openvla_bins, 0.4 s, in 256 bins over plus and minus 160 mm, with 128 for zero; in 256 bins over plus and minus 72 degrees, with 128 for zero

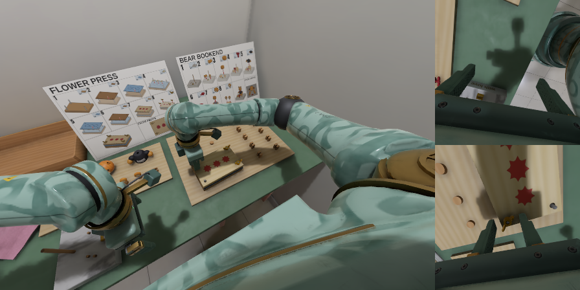R -84 60 532, 1 61 79, 41 72 -56, 42. L -189 194 364, 1 61 79, 55 66 -51, 110. Base. Camera 1352, 0 -61 -79

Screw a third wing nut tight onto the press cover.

128 128 128 128 76 61 97 128 128 128 128 128 128 255 128 128 128
